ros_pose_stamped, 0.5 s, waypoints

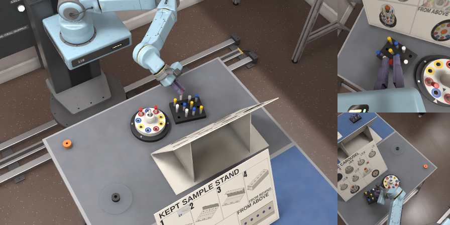R 648 178 119, 67 39 -63, 51 -86 0, 10. Camera 1476 -425 1445, -47 32 -82, 52 85 3
pose: {position: {x: 0.6482, y: 0.1780, z: 0.1187}, orientation: {x: -0.870, y: -0.237, z: -0.418, w: 0.111}}
gripper: {position: 0.0102}

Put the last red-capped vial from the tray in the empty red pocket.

pose: {position: {x: 0.6910, y: 0.0741, z: 0.1396}, orientation: {x: -0.841, y: -0.328, z: -0.400, w: 0.156}}
gripper: {position: 0.0002}
